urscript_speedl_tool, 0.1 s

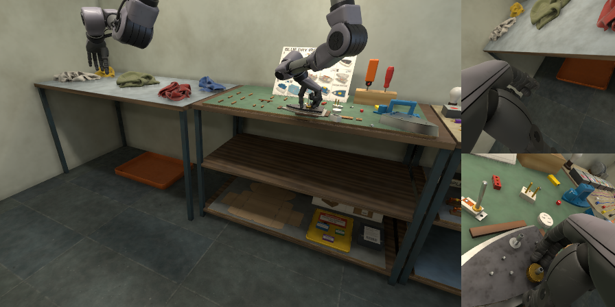R 365 310 1175, 0 100 0, 99 0 12, 40, tips 11 14 124, 22 68 125, 5 70 125, -11 40 63, -27 38 56. L -545 156 1167, 0 100 0, 47 0 -88, 96, tips 15 12 123, 26 -105 124, 5 -106 125, -16 -106 122, -40 -102 103. Base. Camera 1141, 0 43 90, 100 -1 0

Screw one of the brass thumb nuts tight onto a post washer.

speedl(in_tool([-0.005, -0.010, -0.002, 0.00, 0.01, -0.86]), a=5) # right
rq_move(172) # right
set_thumb([0.004, 0.013, 0.000]) # right
set_index([0.000, 0.000, 0.000]) # right
set_middle([0.000, 0.000, 0.000]) # right
set_ring([0.000, 0.000, 0.000]) # right
set_little([0.002, -0.005, 0.017]) # right
speedl(in_tool([0.000, 0.000, 0.000, 0.00, 0.00, 0.00]), a=5) # left
rq_move(0) # left
set_thumb([0.000, 0.000, 0.000]) # left
set_index([0.000, 0.000, 0.000]) # left
set_middle([0.000, 0.000, 0.000]) # left
set_ring([0.000, 0.000, 0.000]) # left
set_little([0.000, 0.000, 0.000]) # left
set_base([0.000, 0.000, 0.00])
